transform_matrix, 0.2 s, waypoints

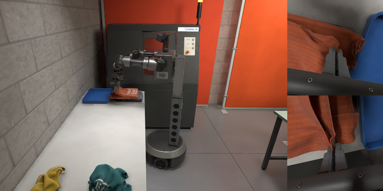R 625 -62 121, 4 0 -100, 97 24 4, 4. L 579 143 117, 0 1 -100, 97 25 1, 3. Base. Camera -230 2066 934, 22 -89 -39, -97 -25 1
right matrix: -0.242 0.970 0.037 0.625 0.970 0.242 0.005 -0.062 -0.004 0.037 -0.999 0.121; gripper: 0.004
left matrix: -0.247 0.969 0.004 0.579 0.969 0.247 0.006 0.143 0.004 0.005 -1.000 0.117; gripper: 0.003
base: 0.000 0.000 0.000

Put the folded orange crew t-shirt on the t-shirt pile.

right matrix: -0.246 0.969 0.020 0.611 0.969 0.246 0.008 -0.065 0.002 0.021 -1.000 0.146; gripper: 0.006
left matrix: -0.246 0.969 0.000 0.564 0.969 0.246 0.005 0.139 0.005 0.002 -1.000 0.143; gripper: 0.005
